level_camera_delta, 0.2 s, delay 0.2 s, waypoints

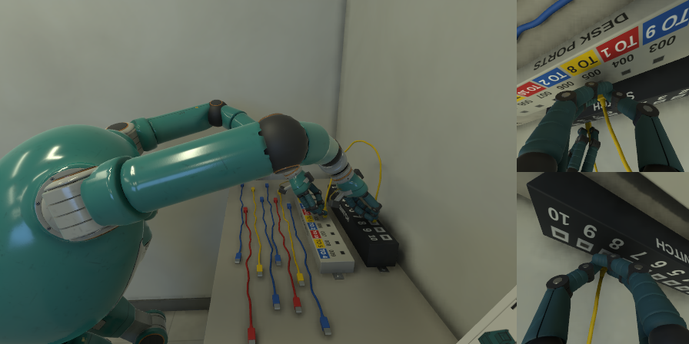R 309 380 710, 60 80 6, -44 26 86, 0, tips 0 -9 145, 12 -6 140, -12 12 147. L 194 415 811, 59 80 -7, 39 -21 90, 0, tips 0 8 144, 12 5 140, -12 -13 147. Base. Camera 479, 0 33 94, 100 1 0

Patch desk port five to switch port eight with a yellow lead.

R501511500500500501500t500529482i500490493m500467481 L501510501500500501500t500473483i500511492m500535479 B499500499
